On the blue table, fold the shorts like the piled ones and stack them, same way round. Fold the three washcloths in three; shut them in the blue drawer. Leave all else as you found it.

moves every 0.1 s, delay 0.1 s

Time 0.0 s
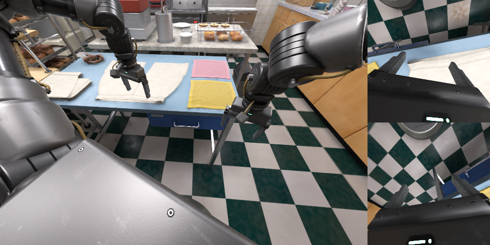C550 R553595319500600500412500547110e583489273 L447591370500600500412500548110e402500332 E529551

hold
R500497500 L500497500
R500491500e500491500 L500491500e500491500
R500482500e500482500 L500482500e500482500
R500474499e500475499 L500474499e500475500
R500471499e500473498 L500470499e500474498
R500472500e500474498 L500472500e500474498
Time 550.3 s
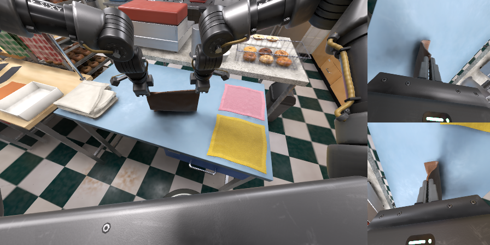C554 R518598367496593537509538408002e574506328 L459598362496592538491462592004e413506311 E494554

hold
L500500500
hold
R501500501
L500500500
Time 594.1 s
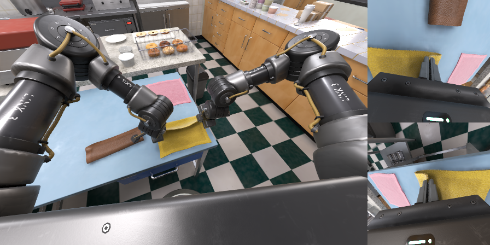C554 R525637351486589544528546416002e586544336 L467637332484589543471454584002e441535324 E494554

R503513493504500501500 L502513493504500501500
R502509495 L502509495
hold
hold
hold
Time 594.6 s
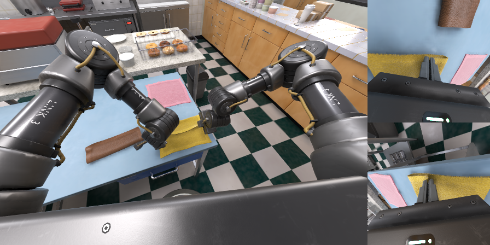C554 R526641349485587547528550418002e586548336 L468641330484587547471450582002e446539324 E494554

R500499499500499501510 L499500499500500500510e503496499
R500499499500499501513 L500499499500501500514e507494498
R500498499 L501498498
R500498499500500500514 L501497499500500500509
R500498498 L500499498
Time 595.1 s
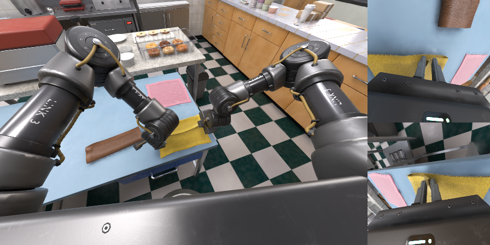C554 R526641349484587547528550418018e586548336 L468641329484587547472450582018e447537323 E494554

R500498498499500499500 L500498498499500500500
R501497496498500499500 L501497496498500500500
R503496494497500499500 L502496494497500499500
R503495492 L503495492497500499500
R503494492498500499500 L502494492
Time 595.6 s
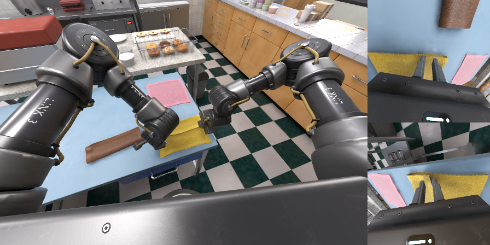C554 R526639347485588544529547417018e586546336 L469639327485588545471453583018e447535323 E494554

L501495494499500500500
R501498498499500500500
hold
hold
R504493490495500498506 L504494491495500498506
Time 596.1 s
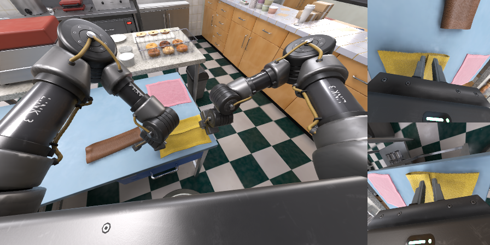C554 R527638345485589543529546416018e587544336 L469638325485589543471454584018e447534323 E494554

R508487481491500496510 L508488481490500496510
R510484475488500496500e501474497 L510485474487500495500
R510489473487500496500 L510489473487500495500
R510496472487500496500 L511496472487500495500
R510503471486500495504 L511504471487500496504
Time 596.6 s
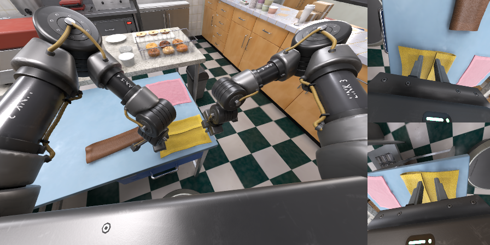C554 R531633336490595528531530410028e587535335 L473633316491596528469470590028e440529323 E494554

R510509470486500495500 L511510469486500496500e492510503
R510511471487500495500 L510511470487500496500
R507508479491500497500 L506507480491500497500
hold
hold
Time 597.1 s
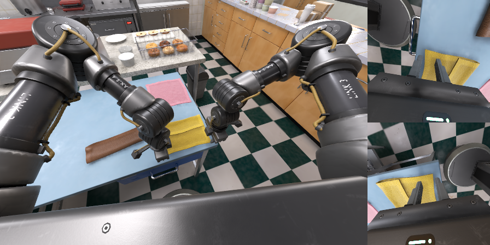C554 R535636323496599510532510406032e587537335 L477637303497599510468490594032e437533323 E494554

hold
R499506501 L500506502
R498511502 L499511503
R497515503501500500500 L498515504
R497514503 L498513504
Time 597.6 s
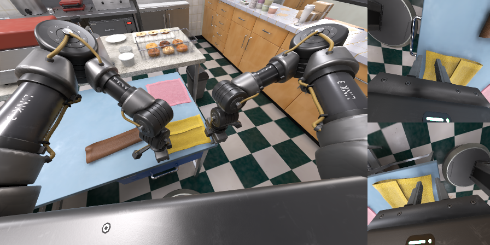C554 R535639324496599509532510406032e586541336 L477639304497600509468490594032e437537324 E494554

R498509502 L499509503
hold
R500500500
hold
hold
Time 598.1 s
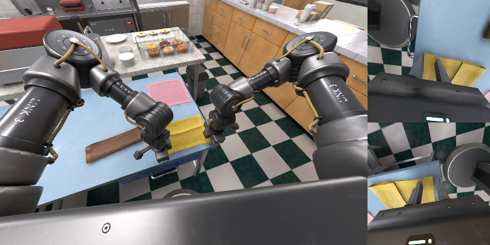C554 R534642324496599510532511406032e586543336 L477642305497600509468490594032e436539324 E494554

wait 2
R500501500 L500501499
R500502500 L500502499
R500503500 L500503499501500500500
R500503500 L500503500
R500503499 L500503500
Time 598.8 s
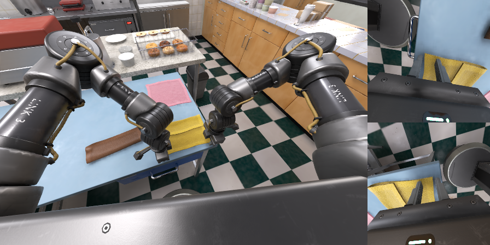C554 R534643324496599510532511406032e586544336 L477643305497599510468489594032e437540324 E494554

R500503499 L499502500
R499503499499501499500 L499502500
R499503500 L499503500
R500500500500500500500 L500500500
hold
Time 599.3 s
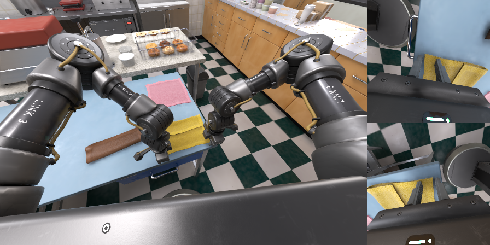C554 R534644324497599510532510406032e585544337 L477644305497599510468489594032e437540325 E494554

hold
hold
hold
hold
R499501500497500499500 L500500500497500499500
R499501500495500498496 L500501500495500498496
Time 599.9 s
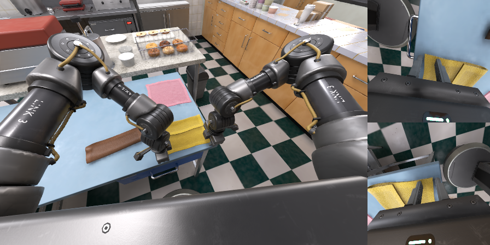C554 R534644324497600509532510406032e585544336 L477644305497600509468490594033e436540324 E494554

R499501501495500498500 L500501501495500498500
R499501501498500499492 L499501502498500499492
R499501502
R500501502500500500496 L500501502500500500496
L499501502
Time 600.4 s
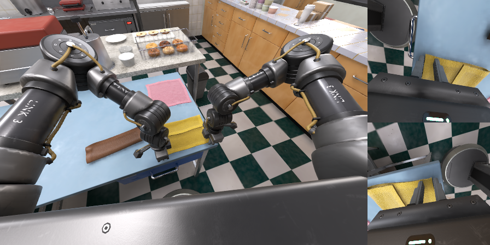C554 R534644325499600505532505405020e585544337 L477644306499600506468494594021e432541325 E494554

R500501502500500500496 L499501503500500500496
R499501503
R499501503500500500497 L499501502500500500496
L499501503
R500501502499500500496 L499501503500500500497
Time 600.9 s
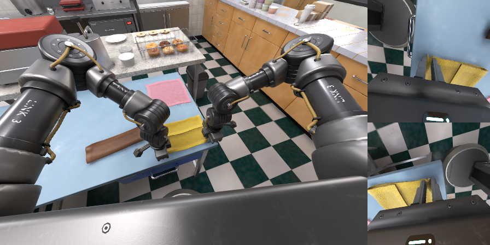C554 R533644326498600505532506405014e585544337 L476644307499600506468494595013e431541324 E494554

R500501503 L499501503
R500501503500500500497 L499501502500500500497
R499501503 L499501503
R499501502500500500503 L499501502
hold
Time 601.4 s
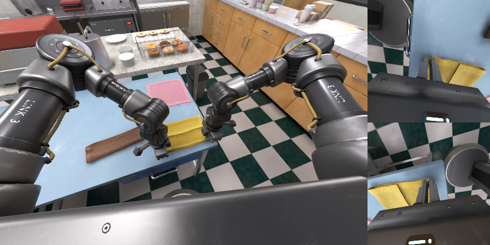C554 R533644327498600505532505405006e585544337 L476644308499600506468494594007e430541324 E494554

hold
hold
R500501501500500500497 L500501501500500500497
hold
hold
hold
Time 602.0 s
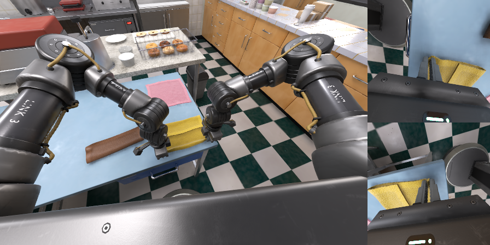C554 R533644327498600505532505405004e585544336 L476644308499600506468494594004e430541324 E494554

hold
L499501500
hold
R501501501500500499490
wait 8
R500494502501500500500 L499494502
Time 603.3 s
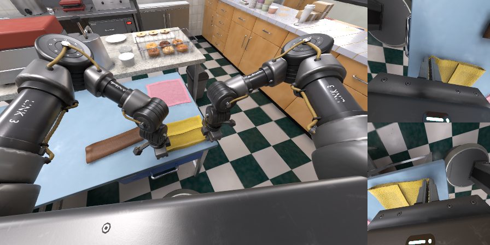C554 R533644327499600504532505405004e585544337 L476644308499600506468494594004e430541324 E494554

R499487504 L499486503499500501500
R498482506 L498481505
R498482506500499500500 L498482505499500501500
R498483508499499500500 L497483507498500500500
R497483510497500499500 L497483509497500499500
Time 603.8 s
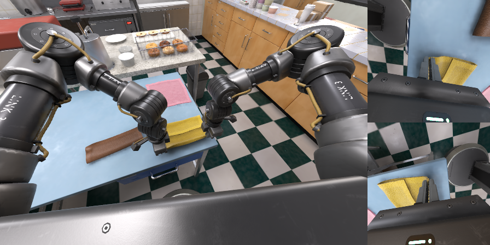C554 R532636330498600505533505406004e586538336 L475636310498600504468495595004e428534323 E494554

R497484511496500499500 L496484511496500499500
R496485512496500498500 L496486512495500499500
R496487513496500498500 L496488513495500499500
R496490514496500498500 L496490514496500498500
R496493515495500499500 L495492516496500498500e487493496
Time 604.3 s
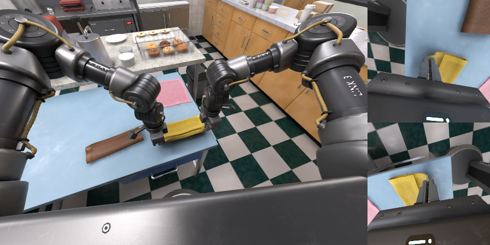C554 R530630336501600498532498405004e584533335 L473630316500600497468503595004e420529321 E494554

R495495516495500499500e490495501 L495494517495500498500
R495496518495500498500e487494501 L494496518494500498500
R495496519495500498500 L494497518494500498500
R494498519494500498500 L494498518494500498500
R494498519494500498500 L495498518494500498500
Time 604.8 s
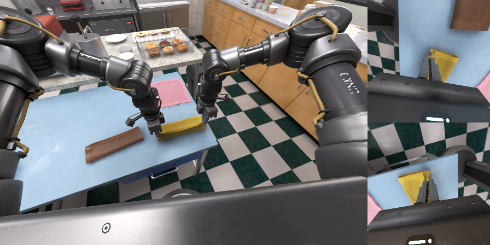C554 R528627344503599489532489406004e578531336 L471627325504599488468513594004e416528320 E494554

R495501517494500498500 L495501517494500498500
R495503517495500498500 L495504517495500498500
R495506517495500497500 L495507517495500499500
R495509517494500497500 L495509516495500499500
R495511516494500498500 L495510515494500498500
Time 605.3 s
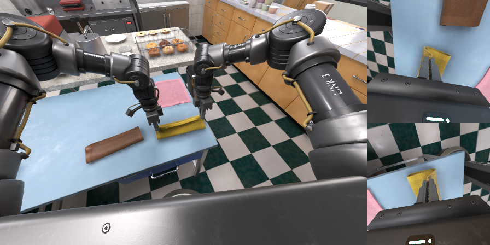C554 R525630353508597478532477408004e567534337 L468629334507597478469523592004e416532321 E494554

R496511514495500498500 L496511513494500498500
R497511512496500498500 L497511511495500498500
R498511510496500498500 L497511510497500499500
R498512509497500499500 L497512508497500499500
R497513508497500499500 L498513508497500499500
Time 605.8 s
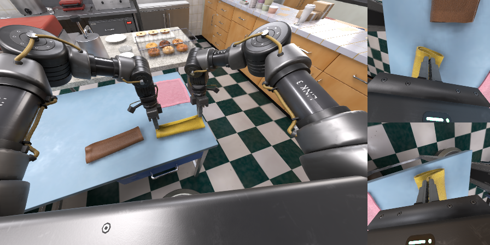C554 R524635359510595472531470410004e555540337 L466634339510595471469530590004e418537322 E494554

R498513508497500499500 L498513507497500499500
R499512508497500499500 L498512507497500499500
R499508505498500499500 L498508505
hold
hold
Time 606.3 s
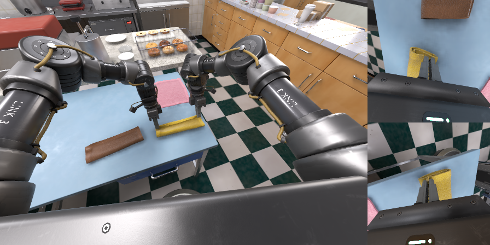C554 R523639361511594468530467411004e547546336 L466639342511594467470534589004e421541323 E494554

hold
hold
hold
R500500499499500500500 L501500496
R501501497 L502501493499500500500
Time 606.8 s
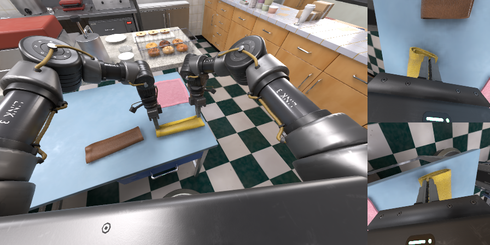C554 R523639361511594468531466411004e547546336 L466639341511594468470534589004e421541323 E494554

L502501494
R501500498499500500500
hold
hold
hold
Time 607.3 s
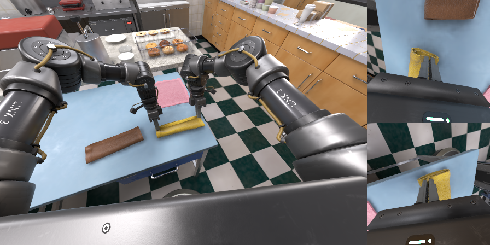C554 R523639361511594467531466411004e547546336 L466639340511594467470535589004e421542323 E494554

R500500500501500500510 L500500499501500500510
R500500500502500500514 L500500499502500501514
R500500501503500501500 L500500501503500501500e498494500
R500500502504500501508 L500500502504500502508
R500500503506500502500 L499499503506499502500
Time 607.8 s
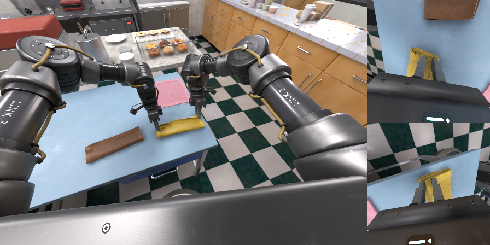C554 R523640361510595471531469410026e550545337 L466640340510595470469531590026e421541323 E494554

R498499504507500503500 L499499504507500502500
R498498506508500503500 L497498508508500502500
R496498508509500503500 L496498511509500503500
R496498510509500503500 L495498514509500503500
R496497511508500503503 L496497514508500503503
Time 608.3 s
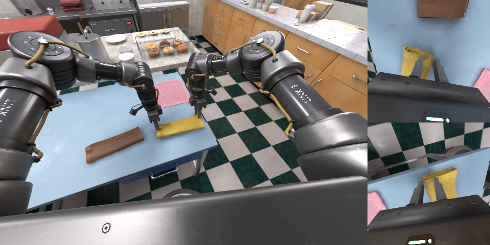C554 R521640364506598484532483407026e558543338 L465639344506598483468517593026e419538322 E494554

R497495511507500502500 L496496512507500503500
R497494510506500502504 L496494511506500502504
R497490509506500502500 L496490510506500502500
R497487509506500502500 L497487509506500502500
R497483509506500502500 L498483508506500502500
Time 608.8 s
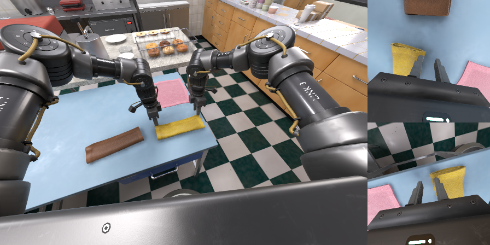C554 R520636369502600494532494406030e562540338 L463636350502600494467506594030e419534322 E494554

R497483507505500502500 L498483507506500502500
R498488505504500502503 L498487506
R499494502 L499495502502500501503
L499499501500500500500
L500500500
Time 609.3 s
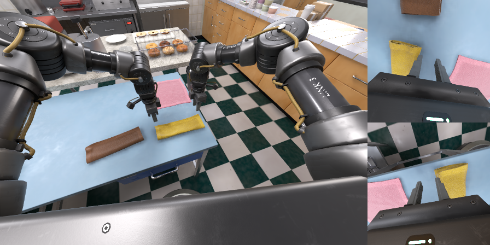C554 R519631371500600500532500405033e564536337 L462631352500600499467500595033e418531321 E494554

hold
hold
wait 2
B501500501
B506500511
B515500529
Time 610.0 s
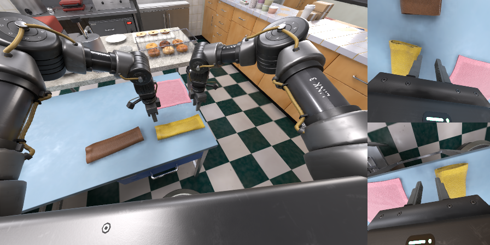C554 R519631372500600500533500405033e563536338 L462631352500600499467501595033e418531321 E494554

R498501501 L498501501 B524501547
B529501556
R496502502 L496502502 B529502556
B525501548
B516501530
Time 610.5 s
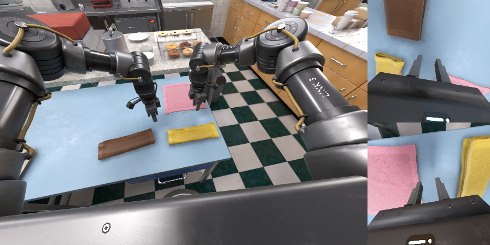C554 R519632371500600499533499405033e563536338 L462632351500600499467501594033e417531320 E494554

B508500507
R505498498 L504498498 B510500485
R504499499500500500500 B520499465
R503501502 L503501503 B531499450
R502504505 B534499446
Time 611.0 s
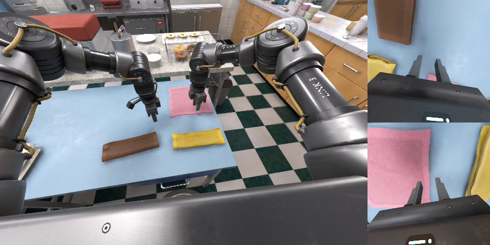C554 R519631372500600500533500405033e564537339 L462631353500600500467500595033e418531323 E494554

L501503504 B530499453
B519499468
R499496494 L500496494
R497496493 L498496492
hold
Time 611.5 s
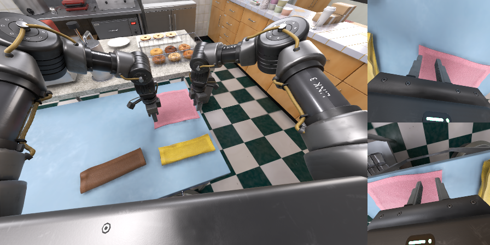C555 R519632370500600499533499405033e564536334 L462632350500600498467501595033e417530318 E494554

hold
hold
hold
hold
hold
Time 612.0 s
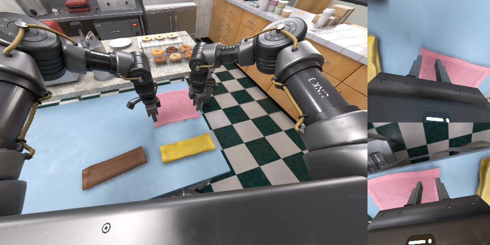C554 R519632371500600499533499405033e563536336 L462632351500600499467501594033e418531320 E494554

hold
hold
hold
R503508496503501501500 L503507499503501501500
R505513489506502502500 L505513494506502502500
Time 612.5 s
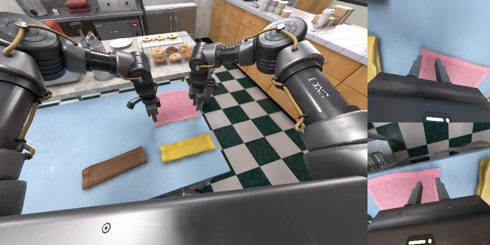C554 R519631371500600500533500405033e565537337 L462631352500600499467500595033e418531321 E494554

R506517484507503502500 L506517491508503502500
R506516486507503502500 L506516492507503502500
R504511491505501502500 L504511495505502501500
R501505496
L500501500
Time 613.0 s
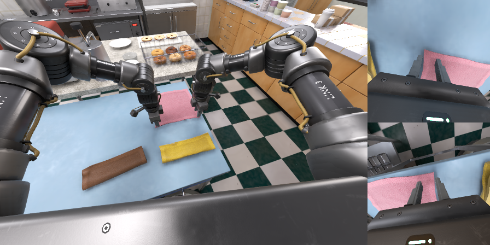C554 R522638366497599510529510405033e573540338 L465638349497599510471490595033e419535322 E494554

hold
hold
R501504500 L500504499
R501508499 L500509499
R501511498500501500500 L499512498499499501500
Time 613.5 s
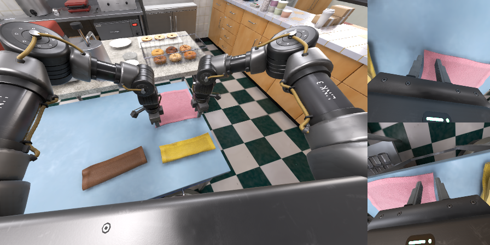C554 R522639366497599510529510405033e573541338 L465639349497599510471490595033e420536322 E494554

R501509498 L499511499
R501506499 L500506499
hold
L500500499
hold
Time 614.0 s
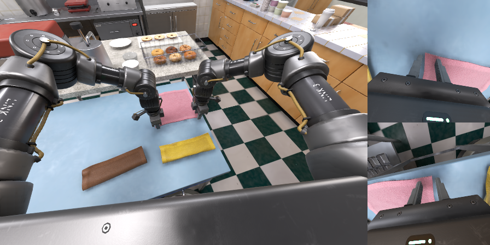C554 R522642365497599510529510405033e574543338 L464642348496600509471490595033e421538323 E494554

hold
hold
R500501500 L500501500
R500503500 L500503500
R500504499 L500503500501500499500
R500503499 L500503500
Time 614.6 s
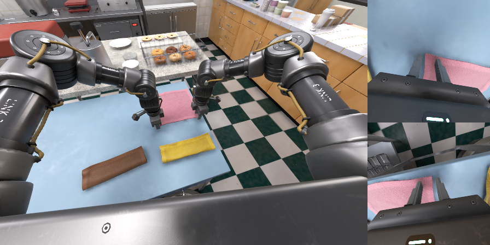C554 R522643365497599510529510405033e573544338 L464643348496599509471490595033e420539323 E494554

R500503500 L500503500
R500503500 L500503500500501500500
R500503500500499499500 L500503500
R500502500
hold
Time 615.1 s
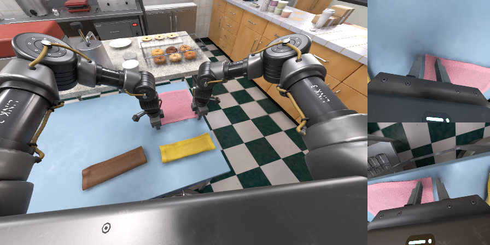C554 R522644365497599510529510405033e572545338 L464644349497599510471490595033e420540323 E494554

R500500500 L500500500
hold
hold
hold
hold
hold
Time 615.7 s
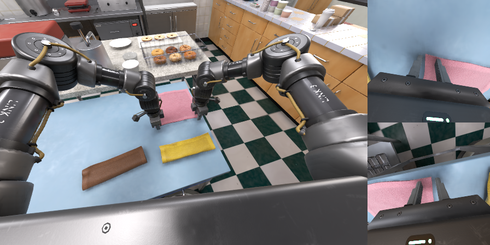C554 R522644365498599510530510405033e573545338 L464644348497599510471490595033e420540323 E494554

R500501500497500500500 L500501500497500499500
R500502500495500499495 L500501500495500498495
R500502501495500499500 L500502501
R500501502498500499495 L499502502498500500492
R500501502 L499501502
R500501502500500500496 L499501502499500500495
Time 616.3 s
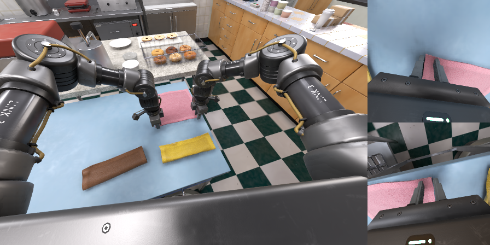C554 R522644366499600505530505405024e571545338 L464644349499600506471494596025e420540323 E494554

L499502503
R499502502499500500496 L499502503500499500496
R499502502
R499501502500500500497 L499502502500500500497
R499501503
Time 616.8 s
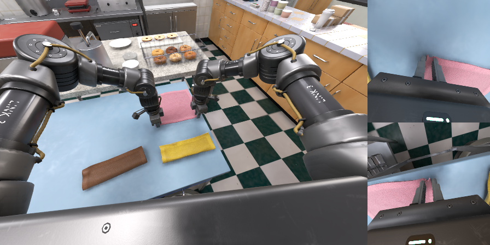C554 R522644367498600505529505405014e570545338 L464644350499600506471494595014e420540323 E494554

R499501503500500500496 L498502502500500500496
R499502503 L498501503
R500502503500500499497 L499501503500500501497
R500502503 L499502503
R500501502500500500503 L499502502
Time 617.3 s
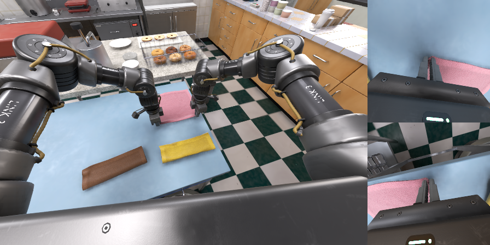C554 R521644368499600505530505405005e569545339 L464644351498600506471494596007e420540323 E494554

hold
hold
hold
R500502501500500500497 L499502501500500500497
hold
hold
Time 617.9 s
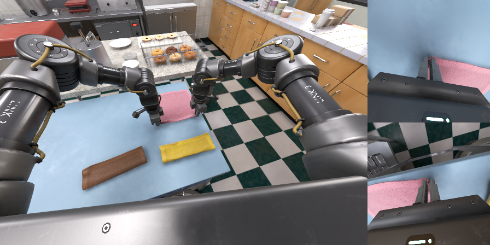C554 R521644368498600505530505405004e569545339 L464644352499600506471494596007e420540323 E494554

R501502501
hold
hold
R501501501500501499490
hold
